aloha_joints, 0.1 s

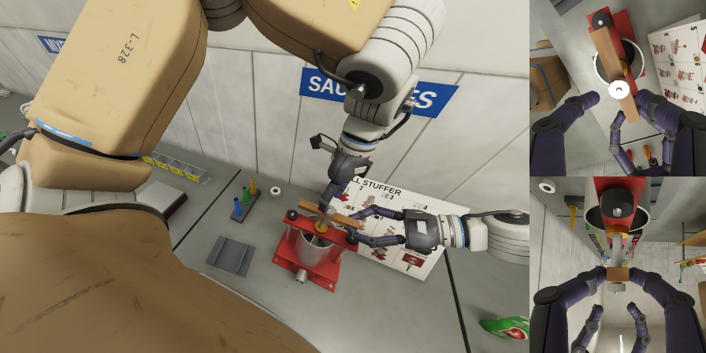R joints 94 22 -116 87 -10 36 -17, 387 31 342, -22 84 -50, -97 -25 1, 19, tips 0 -18 145, 0 17 146. L joints 134 3 -122 98 -54 39 1, 370 97 399, 0 0 -100, 100 -8 0, 39, tips 0 28 146, 0 -27 147. Torso joints 658. Base. Head 40 45. Camera 78 53 730, 53 46 -71, 65 -76 0
[2.334, 0.047, -2.132, 1.715, -0.949, 0.682, 0.020, 0.31, 0.000, 0.028, 0.146, 0.000, -0.027, 0.147, 1.646, 0.387, -2.024, 1.525, -0.173, 0.632, -0.303, 0.15, 0.000, -0.018, 0.145, 0.000, 0.017, 0.146, 0.658, 0.000, 0.000, 0.000, 0.706, 0.787]

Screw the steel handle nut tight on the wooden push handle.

[2.334, 0.047, -2.132, 1.715, -0.949, 0.682, 0.020, 0.31, 0.000, 0.029, 0.146, 0.000, -0.028, 0.147, 1.646, 0.388, -2.025, 1.525, -0.174, 0.633, -0.304, 0.23, 0.000, -0.025, 0.145, 0.000, 0.024, 0.146, 0.658, 0.000, 0.000, 0.000, 0.706, 0.788]
